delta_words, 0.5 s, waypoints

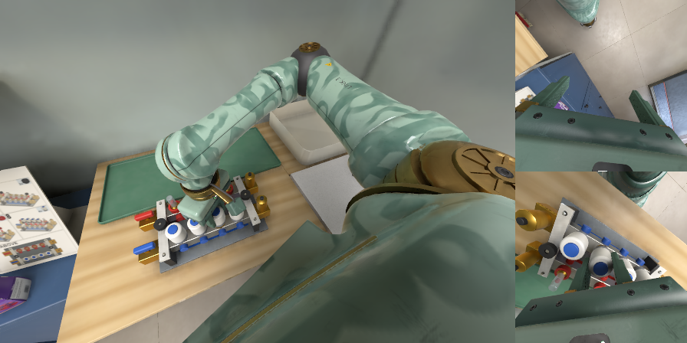R -102 398 195, 1 100 1, -39 1 -92, 36. L -446 286 -274, -1 100 0, -31 0 -95, 110. Base. Head -42 50. Camera 1409, 0 77 64, 100 0 0

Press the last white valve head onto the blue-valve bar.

R down 11 close 6 L right 0 B500500500
